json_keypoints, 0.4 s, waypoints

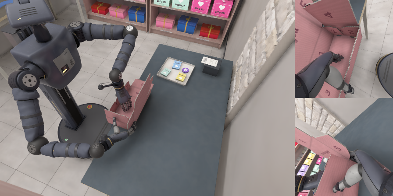R 538 -134 100, -29 95 -9, 93 26 -27, 96, tips 16 -12 123, 22 106 124, 4 108 125, -12 108 121, -28 105 102. L 435 16 38, -25 26 -93, -74 57 36, 96, tips 14 10 123, 21 -106 124, 4 -106 126, -13 -107 122, -28 -104 102. Base. Camera 834 -561 987, -21 57 -80, 93 36 1
{"right": {"points": [573.4, -248.2, 110.2, 484.3, -149.3, 115.1, 591.8, -118.9, 83.9], "thumb": [15.7, -12.0, 122.9], "index": [21.6, 105.6, 123.8], "middle": [4.1, 107.7, 125.2], "ring": [-12.3, 108.1, 120.7], "little": [-27.8, 104.8, 101.9]}, "left": {"points": [464.9, -15.1, 149.9, 392.3, 49.4, 58.6, 477.9, -17.1, 17.3], "thumb": [14.0, 10.1, 123.2], "index": [21.1, -105.8, 124.2], "middle": [4.2, -105.8, 125.7], "ring": [-12.5, -106.8, 121.6], "little": [-28.1, -104.4, 102.2]}, "base": [0.0, 0.0, 0.000]}

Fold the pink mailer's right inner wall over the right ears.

{"right": {"points": [572.2, -246.4, 108.7, 483.6, -147.0, 115.5, 590.9, -116.9, 83.3], "thumb": [15.9, -12.2, 122.9], "index": [20.6, 105.5, 124.3], "middle": [4.4, 106.0, 125.3], "ring": [-12.1, 106.3, 121.5], "little": [-27.7, 104.8, 102.0]}, "left": {"points": [471.2, -15.2, 139.1, 401.2, 62.0, 56.1, 473.5, -13.5, 5.9], "thumb": [13.7, 8.4, 122.9], "index": [21.1, -105.7, 124.2], "middle": [5.7, -112.4, 125.6]}, "base": [-0.1, 0.0, 0.000]}
